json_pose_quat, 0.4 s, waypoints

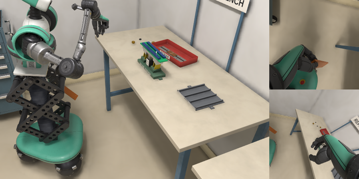R 413 -149 1168, 1 0 -100, 50 86 1, 25, tips 15 27 125, 24 66 126, 6 66 126, -10 40 66, -21 39 60. L 65 402 454, 79 -28 -54, 33 -54 77, 3, tips 15 -37 124, 20 -55 126, 5 -55 125, -13 -53 122, -27 -50 109. Base. Camera 382 -1519 1750, 14 80 -58, 99 -16 2
{"right": {"position": [0.413, -0.149, 1.168], "rotation": [0.006, 0.261, 0.965, 0.002], "gripper": 0.025, "thumb": [0.015, 0.027, 0.125], "index": [0.024, 0.066, 0.126], "middle": [0.006, 0.066, 0.126], "ring": [-0.010, 0.040, 0.066], "little": [-0.021, 0.039, 0.060]}, "left": {"position": [0.065, 0.402, 0.454], "rotation": [0.328, 0.805, 0.350, 0.349], "gripper": 0.003, "thumb": [0.015, -0.037, 0.124], "index": [0.020, -0.055, 0.126], "middle": [0.005, -0.055, 0.125], "ring": [-0.013, -0.053, 0.122], "little": [-0.027, -0.050, 0.109]}, "base": [0.000, 0.000, 0.000]}

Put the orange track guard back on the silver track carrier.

{"right": {"thumb": [0.015, 0.026, 0.125]}, "left": {"rotation": [0.329, 0.805, 0.350, 0.349], "gripper": 0.000, "thumb": [0.017, -0.063, 0.113], "index": [0.019, -0.034, 0.116], "middle": [0.005, -0.053, 0.125], "ring": [-0.012, -0.050, 0.121], "little": [-0.027, -0.050, 0.108]}, "base": [0.036, -0.112, 0.136]}
